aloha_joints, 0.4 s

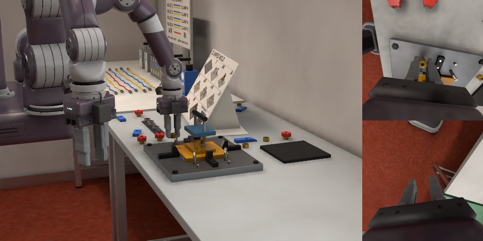R joints 81 6 19 123 0 32 -20, 108 -475 231, 0 -1 -100, 87 49 0, 34. L joints 0 47 22 85 1 26 -91, 487 187 62, 0 -1 -100, 100 -1 0, 21. Torso joints 806. Base. Camera -70 -1571 592, 31 92 -26, 95 -32 -1
[0.000, 0.813, 0.391, 1.481, 0.014, 0.454, -1.592, 0.22, 1.407, 0.106, 0.329, 2.150, 0.001, 0.550, -0.354, 0.36, 0.806, 0.000, 0.000, 0.000]

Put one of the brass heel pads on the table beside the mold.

[-0.003, 0.838, 0.395, 1.465, 0.013, 0.442, -1.590, 0.00, 1.407, 0.106, 0.329, 2.150, 0.001, 0.550, -0.354, 0.36, 0.806, 0.000, 0.000, 0.000]
